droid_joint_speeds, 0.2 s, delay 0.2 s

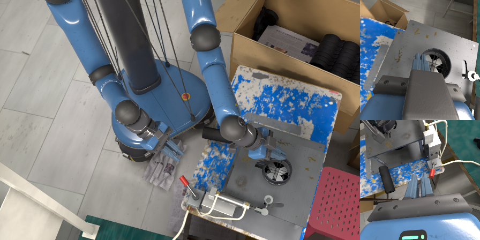R joints 0 13 112 20 -84 157, 615 -136 924, 62 35 -71, 49 -87 0, 12. L joints -17 53 39 -42 -76 68, 783 150 902, 45 54 -71, 74 -67 -4, 2. Torso joints 610. Camera 1080 -265 2092, -43 15 -89, 49 86 -9

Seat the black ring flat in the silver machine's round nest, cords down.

[0.00, 0.00, 0.00, 0.00, 0.00, 0.00, 0.87, -0.01, 0.06, -0.19, -0.03, 0.07, 0.11, 1.00, 0.000]
